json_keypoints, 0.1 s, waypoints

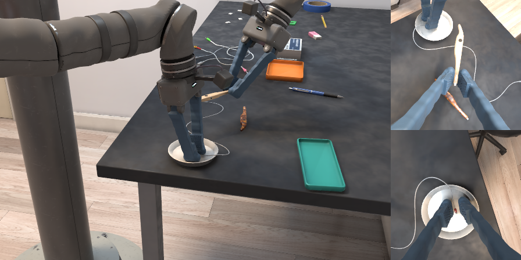R 514 -111 18, 17 2 -98, 7 -100 0, 11. L 516 63 83, -30 -53 -79, -87 49 0, 6. Camera 870 -792 487, -40 78 -48, 89 46 0
{"right": {"points": [493.0, -113.4, 136.4, 512.7, -96.1, 18.3, 514.7, -126.8, 18.2]}, "left": {"points": [552.2, 127.0, 177.9, 505.2, 69.9, 82.5, 527.6, 57.1, 82.6]}}

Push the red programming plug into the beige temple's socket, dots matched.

{"right": {"points": [493.8, -112.8, 129.9, 512.8, -98.6, 11.6, 514.4, -124.4, 11.6]}, "left": {"points": [554.2, 127.4, 177.4, 508.4, 68.8, 82.6, 525.8, 58.7, 82.6]}}
